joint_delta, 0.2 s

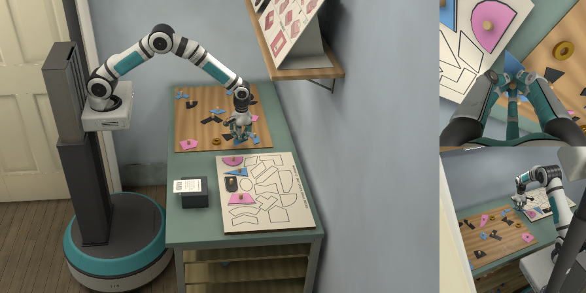R joints 8 47 84 0 50 -83, 672 -82 90, 0 1 -100, 26 96 0, 10, tips 0 -13 146, 12 -4 147, 8 10 146, -8 11 147, -13 -4 147. Torso joints 673. Base. Camera 446 -1825 1353, 6 80 -60, 100 -8 -1

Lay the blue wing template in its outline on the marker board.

R542537431494527422490t500512493i481506487m490486489r511484488l518506488 B500500500
